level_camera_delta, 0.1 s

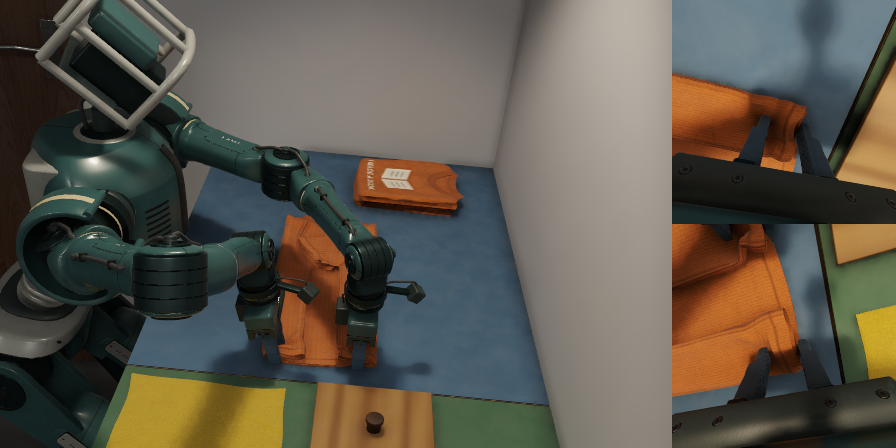R -34 892 1065, 22 97 7, -7 8 -99, 35. L 106 894 1063, 1 100 9, -7 9 -99, 34. Base. Camera 1708, 4 51 86, 100 -8 0

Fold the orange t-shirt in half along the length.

R501503503501500500495 L501503503502500500495
